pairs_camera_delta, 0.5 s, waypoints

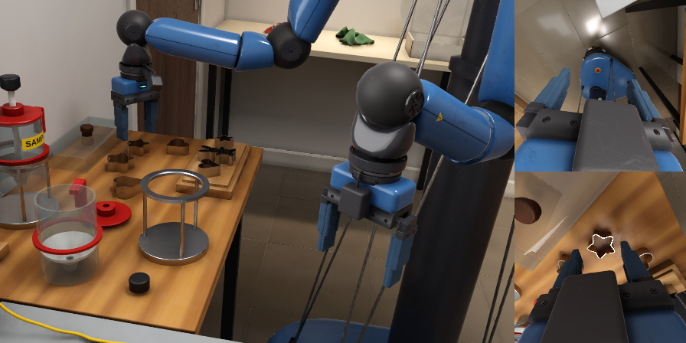R -269 -92 1211, -8 90 42, 66 -27 70, 65. L 134 113 721, -8 90 42, -72 -34 60, 94. Base. Camera 507, 8 -90 -42

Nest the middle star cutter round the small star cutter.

R: position x=-2 y=+27 z=+13 grip=-21 | L: position x=+0 y=+0 z=+0 | base forward=+0 left=+0 turn_left=+0.0
